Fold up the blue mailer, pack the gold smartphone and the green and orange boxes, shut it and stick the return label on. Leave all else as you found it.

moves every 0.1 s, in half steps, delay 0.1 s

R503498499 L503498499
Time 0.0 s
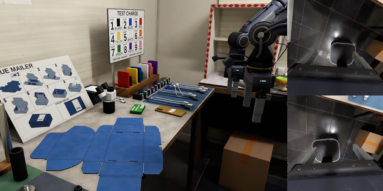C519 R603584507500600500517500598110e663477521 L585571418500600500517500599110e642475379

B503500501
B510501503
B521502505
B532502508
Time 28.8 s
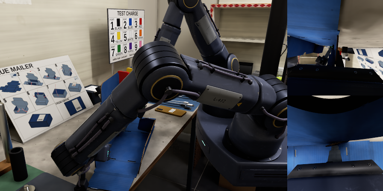C519 R482612466454589498517511598000e538487471 L470607428517541590402499520002e512526362

Re498502499
Re497502501
Re497502501
Re497502501
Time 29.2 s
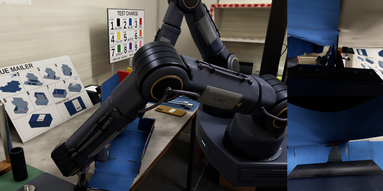C519 R482612466454589498517511598000e538487471 L470607428517541590402499520002e512526361

Re498502499
Re498502504
R515494510490498493500
R532488525472494484500
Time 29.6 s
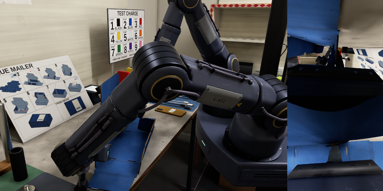C519 R482612466454589498517511598000e538487471 L470607428517541590402499520002e512526361

R539480538463492481500
R532476543463492485500
R526472542466492492500
R522470545469492495500
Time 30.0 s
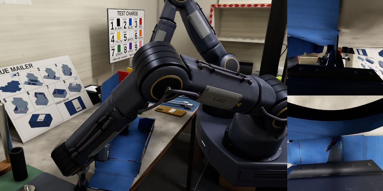C519 R488610471464591480515527595000e537485504 L470607428518541590402499520002e512526361

R523460557470494501500e561514636
R523448570473496504500e584502608
R530446578492496494500e582472533
R539452583512496477500e566454468
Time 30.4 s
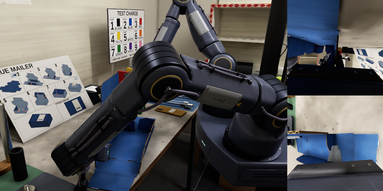C519 R493601484467584457511549586000e549486533 L470607428518541590402499520002e512526361

R532468561519498476500
R516488531
R504498509
R502500501501500498500
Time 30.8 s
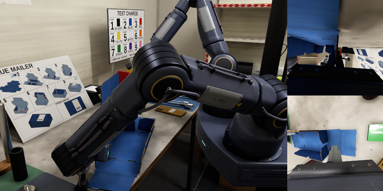C519 R499594496478590463515541590000e559480528 L470607428517541590402499520002e512526361

hold
R502500501
R511510531496500494500 L501494498504500500500
R522526572494496486500 L500486496509500500500
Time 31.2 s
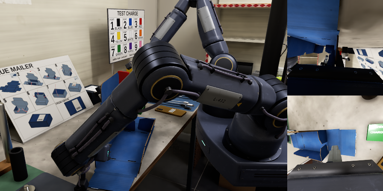C519 R499594496478590463515541590000e559480528 L470607428518541590402499520002e512526362

R526542590489494483500 L500482496512500499500
R526552581485494486500 L500480496512500499500
R517562547479498494500 L502486496510500498500
R506568510474500502500 L501492498
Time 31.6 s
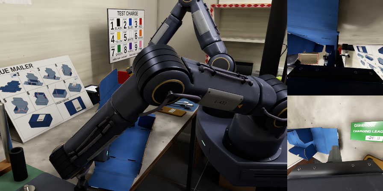C519 R502600510488589457517545588000e554486536 L470605427518536592402499520002e512528360

R498544477473500504500
R493504461478500504500
R492466458485500503500
R496446464
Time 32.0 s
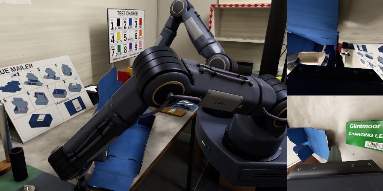C519 R503611510488579440516561577000e548496546 L470604427518533593402499520002e513528359

R495438461
R492442458
R491450451
R491460444
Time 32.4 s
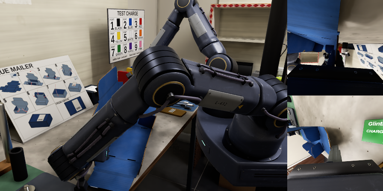C519 R502601503488577438515563576000e553489541 L470604426518533593402499520002e513528359

R491478439
R490492436
R493500452
R497502476
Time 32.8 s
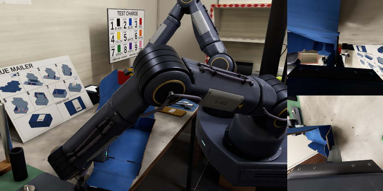C519 R499594490488577438515563576000e553486536 L469604426518535592402499519002e513528359

hold
hold
R504508506492500503510 L503506504496500503500
R504518513487500504509 L504514506492500503500
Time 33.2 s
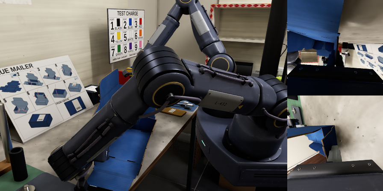C519 R498594487488577438515563576000e552487536 L470604427518533593402499520002e513528359

R504524518485500503500 L504518506487500504500
R503520511485500503530 L502516505487500504500
R499504484478500504500
R492488453472500506539 L502508501492498503500
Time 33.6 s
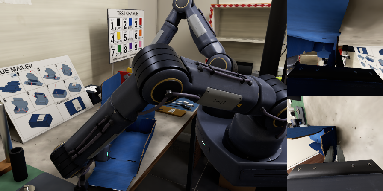C519 R499599490486570430514571569010e550493542 L470606428518538591402499520003e512527361

R489486438475500505500
R488494440487500503531 L501502498
R485506445505500498500
R485514454522500496500
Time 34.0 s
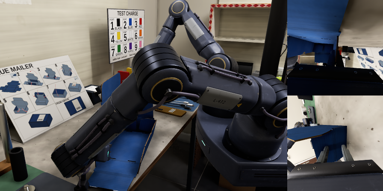C519 R497597479484558420512581557048e546499546 L470607428518539590402499520002e512527361

R487518469536502496500
R489516481543504499500
R490512488547504501500
R489510495547506504500
